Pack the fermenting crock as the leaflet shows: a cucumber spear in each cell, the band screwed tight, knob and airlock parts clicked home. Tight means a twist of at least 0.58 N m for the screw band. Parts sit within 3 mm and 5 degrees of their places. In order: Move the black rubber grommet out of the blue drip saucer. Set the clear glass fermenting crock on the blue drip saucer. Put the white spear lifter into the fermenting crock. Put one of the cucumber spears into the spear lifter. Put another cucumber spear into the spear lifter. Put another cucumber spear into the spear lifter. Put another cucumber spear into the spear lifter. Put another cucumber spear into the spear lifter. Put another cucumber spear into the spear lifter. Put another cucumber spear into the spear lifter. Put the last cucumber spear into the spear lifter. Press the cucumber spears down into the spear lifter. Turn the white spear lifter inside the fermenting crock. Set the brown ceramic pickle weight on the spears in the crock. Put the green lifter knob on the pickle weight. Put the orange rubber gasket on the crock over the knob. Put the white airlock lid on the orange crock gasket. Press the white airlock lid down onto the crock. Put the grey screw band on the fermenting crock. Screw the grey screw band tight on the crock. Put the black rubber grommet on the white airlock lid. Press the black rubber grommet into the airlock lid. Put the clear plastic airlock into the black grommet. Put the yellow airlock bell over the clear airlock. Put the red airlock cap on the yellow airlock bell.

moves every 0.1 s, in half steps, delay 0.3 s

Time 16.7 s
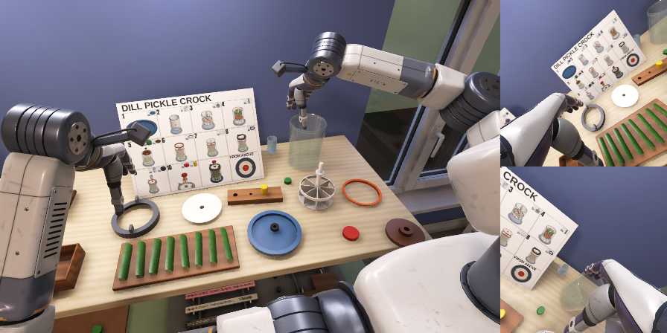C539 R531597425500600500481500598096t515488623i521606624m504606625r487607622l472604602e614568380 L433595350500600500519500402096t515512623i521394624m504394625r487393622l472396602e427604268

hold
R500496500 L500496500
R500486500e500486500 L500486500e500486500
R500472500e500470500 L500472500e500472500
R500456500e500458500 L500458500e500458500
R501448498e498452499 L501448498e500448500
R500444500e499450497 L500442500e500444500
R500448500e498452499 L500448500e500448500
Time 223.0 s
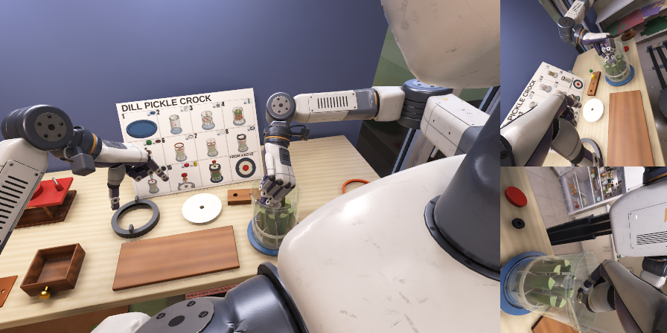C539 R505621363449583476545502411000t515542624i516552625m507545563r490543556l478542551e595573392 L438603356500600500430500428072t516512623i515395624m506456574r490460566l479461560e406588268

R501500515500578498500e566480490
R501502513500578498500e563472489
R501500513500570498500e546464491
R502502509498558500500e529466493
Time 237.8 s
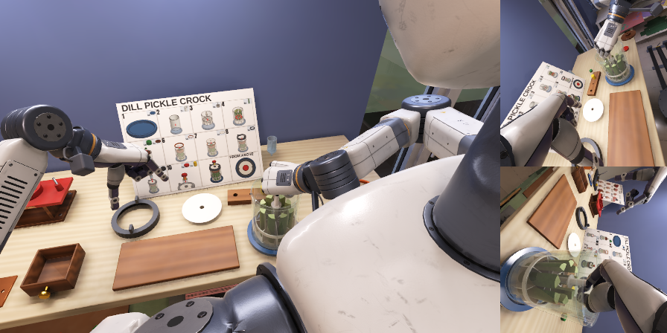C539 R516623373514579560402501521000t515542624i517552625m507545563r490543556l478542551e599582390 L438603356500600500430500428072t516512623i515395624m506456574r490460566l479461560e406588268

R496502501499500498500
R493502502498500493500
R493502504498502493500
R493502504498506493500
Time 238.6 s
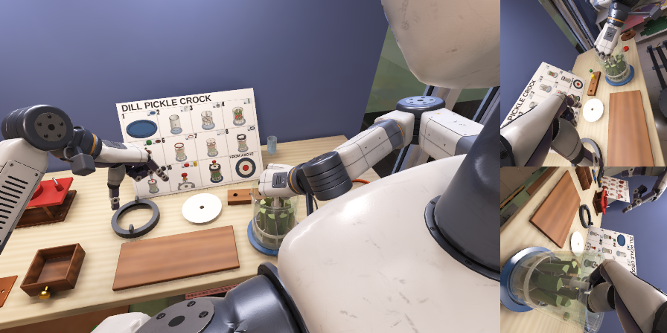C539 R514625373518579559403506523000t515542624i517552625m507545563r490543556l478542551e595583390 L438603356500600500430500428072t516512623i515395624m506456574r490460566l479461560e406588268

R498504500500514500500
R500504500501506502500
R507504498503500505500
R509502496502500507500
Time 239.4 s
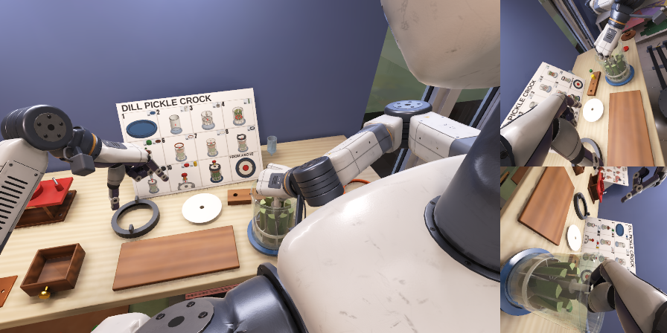C539 R515625373524579557407503536000t515542624i517552625m507545563r490543556l478542551e590586390 L438603356500600501430500428072t516512623i515395624m506456574r490460566l479461560e406588268

R500480500
hold
hold
hold
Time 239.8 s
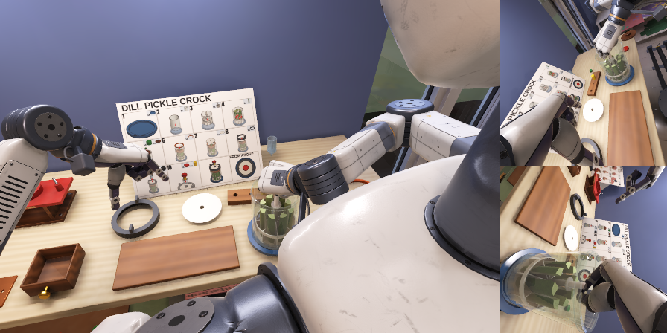C539 R515621373523579557407501536000t515542624i517552625m507545563r490543556l478542551e590583390 L438603356500600500430500428072t516512623i515395624m506456574r490460566l479461560e406588268

hold
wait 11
Re495474503
R498500500e491438510
Re484418508
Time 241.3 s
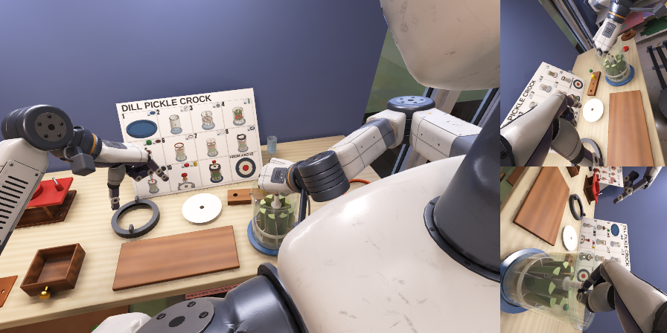C539 R515621373524579557407502536000t515542624i517552625m507545563r490543556l478542551e590583390 L438603356500600500430500428072t516512623i515395624m506456574r490460566l479461560e406588268

Re482412506
Re481406502
Re477408494
Re476408490
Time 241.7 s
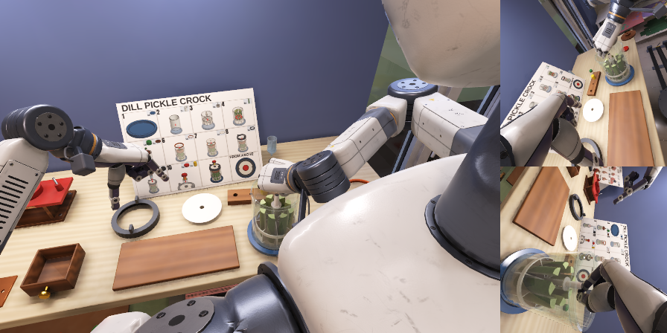C539 R515621373524579557407501536000t515542624i517552625m507545563r490543556l478542551e588573392 L438603356500600500430500428072t516512623i515395624m506456574r490460566l479461560e406588268

Re475410486
Re470408478
Re473416477
R500500500e481444483
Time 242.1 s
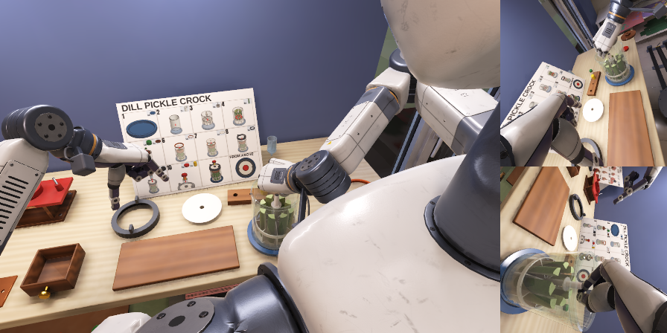C539 R515621373524579557407501536000t515542624i517552625m507545563r490543556l478542551e584555391 L438603356500600500430500428072t516512623i515395624m506456574r490460566l479461560e406588268

hold
hold
hold
R504500499496522501500
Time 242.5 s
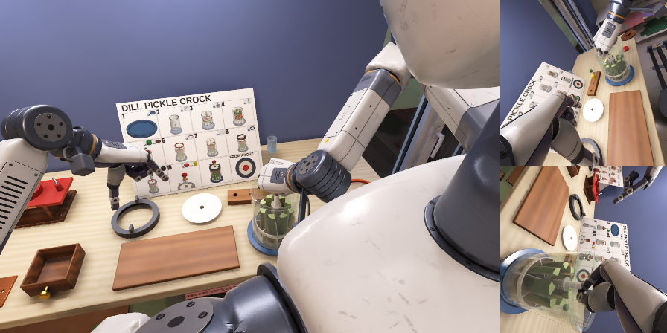C539 R515620373524579557407501536000t515542624i517552625m507545563r490543556l478542551e579540387 L438603356500600500430500428072t516512623i515395624m506456574r490460566l479461560e406588268

R509502496493546502500
R512502493491566504500e451524496
R513502491491576504500e450526496
R511502488492574506500e454528495
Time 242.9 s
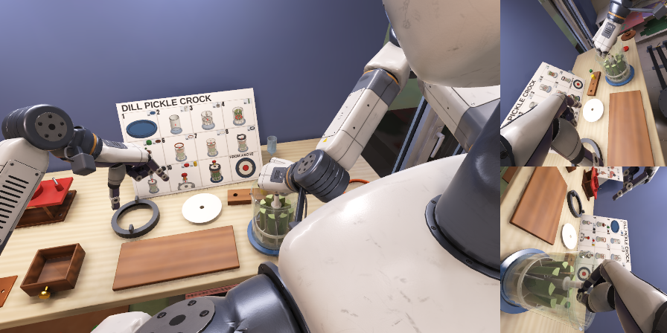C539 R516621372528580553411502545000t515542624i517552625m507545563r490543556l478542551e578540387 L438603356500600500430500428072t516512623i515395624m506456574r490460566l479461560e406588268

R509504488494562507500e463514493
R506508493499538504500e471498491
R503514497e478492490
R502516500e489496495
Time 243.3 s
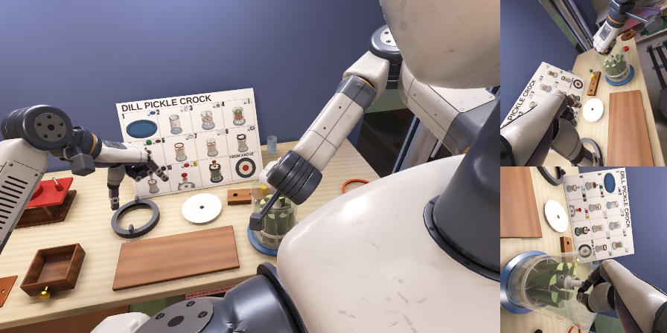C539 R519621370545584530442503581000t515542624i517552625m507545563r490543556l478542551e569545386 L438603356500600500430500428072t516512623i515395624m506456574r490460566l479461560e406588268

R500514500
hold
R500506500
R496504499499500498500
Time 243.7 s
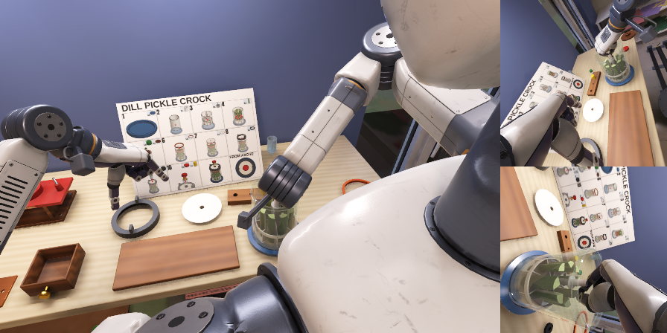C539 R520624369548584525451502587000t515542624i517552625m507545563r490543556l478542551e564545385 L438603356500600500430500428072t516512623i515395624m506456574r490460566l479461560e406588268

R494504499499500494500
R492504498502498492500
R494504499501496494500
R497504497501488496500
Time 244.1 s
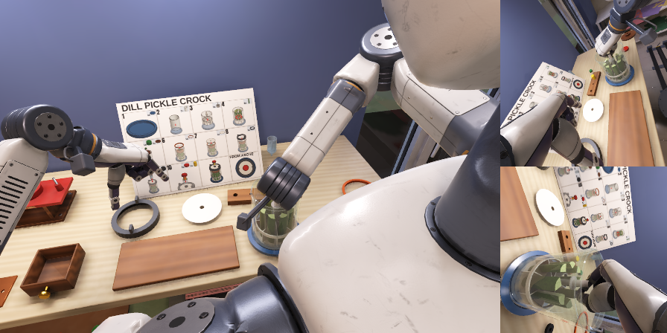C539 R519625369548584525451502587000t515542624i517552625m507545563r490543556l478542551e564545385 L438603356500600501430500428072t516512623i515395624m506456574r490460566l479461560e406588268

R500504498500482498500
R502504499500478500500
R504504499498480500500
R504504501498486500500
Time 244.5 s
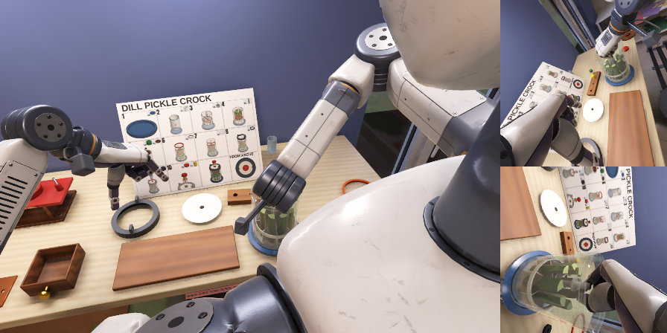C539 R518625368550582528447503585000t515542624i517552625m507545563r490543556l478542551e561545384 L438603356500600500430500428072t516512623i515395624m506456574r490460566l479461560e406588268

R504504501498494501500
R508502502497498505500
R510502502496500509500
R507498504
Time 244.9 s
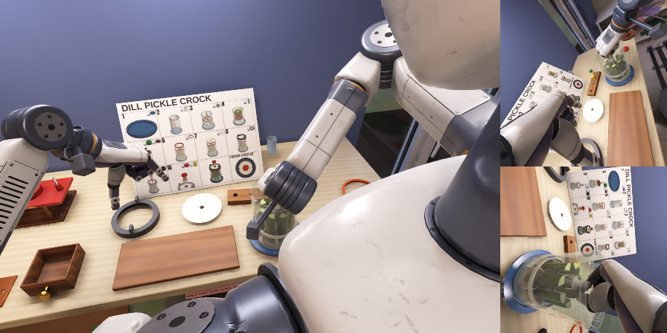C539 R518625369546582533438503578000t515542624i517552625m507545563r490543556l478542551e563544384 L438603356500600500430500428072t516512623i515395624m506456574r490460566l479461560e406588268

R506490501
R502480500
R500474500
R498482500
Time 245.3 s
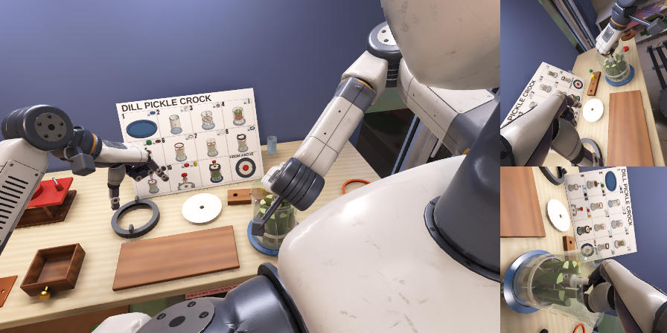C539 R520624369543585532438502578000t515542624i517552625m507545563r490543556l478542551e567544385 L438603356500600500430500428072t516512623i515395624m506456574r490460566l479461560e406588268

Re500488498
hold
hold
R500500500
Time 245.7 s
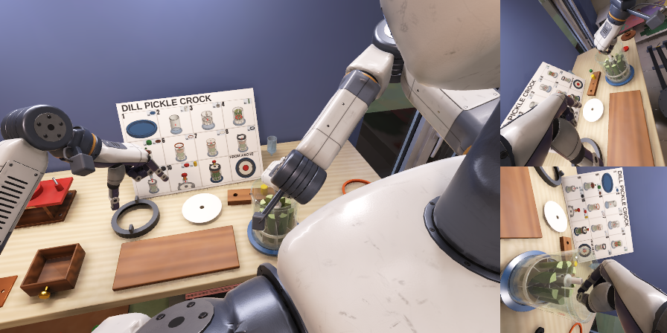C539 R520620369543585532438502578000t515542624i517552625m507545563r490543556l478542551e569541385 L438603356500600501430500428072t516512623i515395624m506456574r490460566l479461560e406588268

hold
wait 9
R500500498500520498500
R501502496501542496500e461512490
R499504494501562494500e443500480
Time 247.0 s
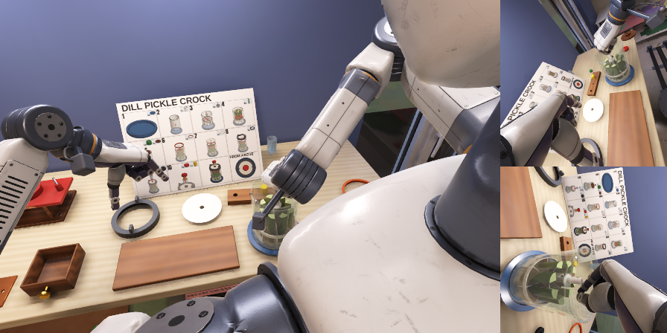C539 R520620369543585532438502578000t515542624i517552625m507545563r490543556l478542551e569540385 L438603356500600500430500428072t516512623i515395624m506456574r490460566l479461560e406588268

R498504493502574492500e434482467
R498502493502582492500e440484469
R500502492502586492500
R501502494500584492500e475540500
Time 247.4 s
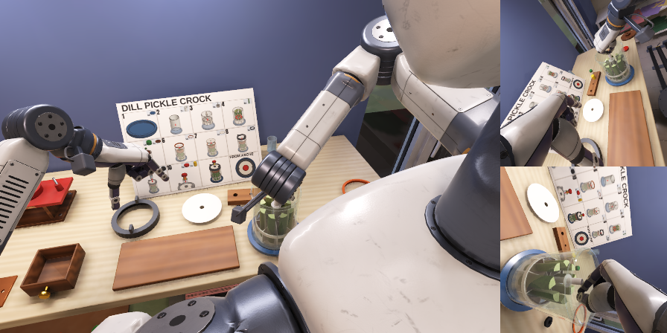C539 R521621368553583518464503593000t514542624i517552625m507545563r490543556l478542551e563542383 L438603356500600500430500428072t516512623i515395624m506456574r490460566l479461560e406588268

R501504494500580492500
R499504496499570494500
R499504496499556496500
R499508496499532498500
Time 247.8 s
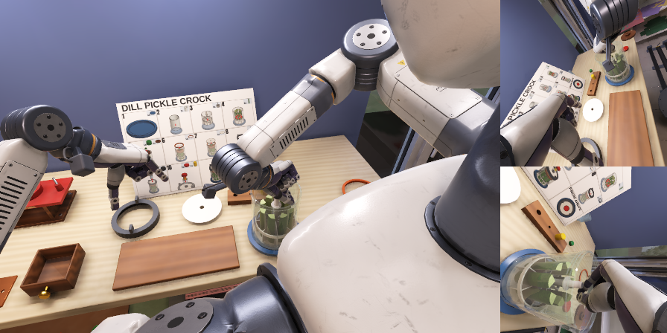C539 R521621365557580482527502596000t514542624i517552625m507545563r490543556l478542551e553545380 L438603356500600500430500428072t516512623i515395624m506456574r490460566l479461560e406588268

R500514498
R500516500500502500500
R500514500
R500510500500500500500
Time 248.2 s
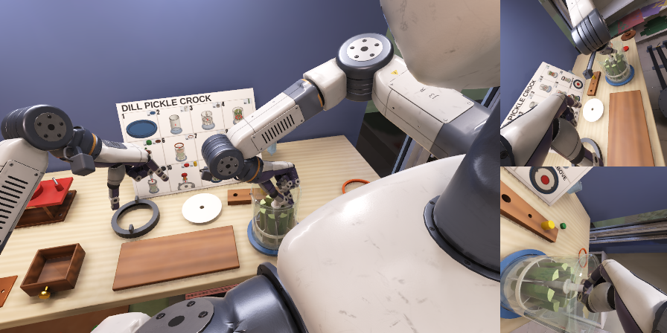C539 R520623363552579467552502586000t514542624i517552625m507545563r490543556l478542551e553549381 L438603356500600501430500428072t516512623i515395624m506456574r490460566l479461560e406588268

R500506500
R497502503499500498500
R495502505495500495500t501508497i501492497
R495502505495498495500t501506498i501494498r500500501e487498493
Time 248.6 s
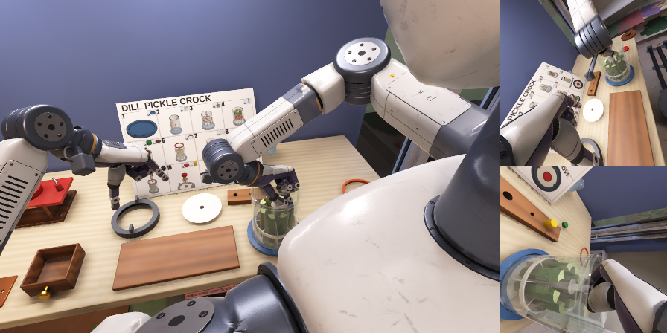C539 R520625363552579467552502585000t514542624i517552625m507545563r490543556l478542551e552551381 L438603356500600500430500428072t516512623i515395624m506456574r490460566l479461560e406588268

R495502503495496495500t501505498i501495498m500499502r500500502l500500501
R496500501499490498500r500499502l500499502
R498500500499482498500m500499503r500499502
R498500500500478500500t501506499
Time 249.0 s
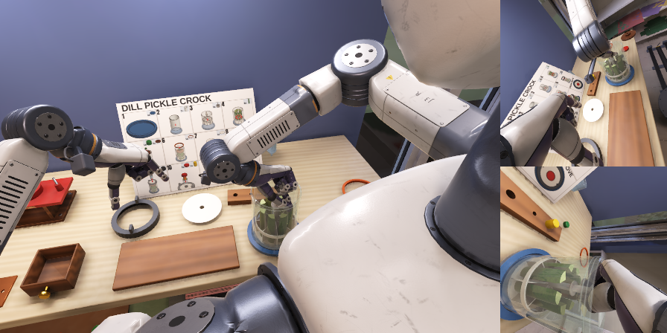C539 R519625364555576465551503586000t514542624i517552625m507545563r490543556l478542551e551551380 L438603356500600500430500428072t516512623i515395624m506456574r490460566l479461560e406588268

R499500498500480500500r500500501l501500501
R500500498501488502500
R503500497e507508506
R507500498503498505500i501494498e512508509
